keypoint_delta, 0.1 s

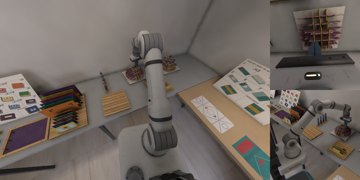R 13 567 737, 0 100 1, -89 0 -46, 1. Camera 1482, 0 79 61, 100 0 0

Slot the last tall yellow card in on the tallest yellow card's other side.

R500506500496499498504499503
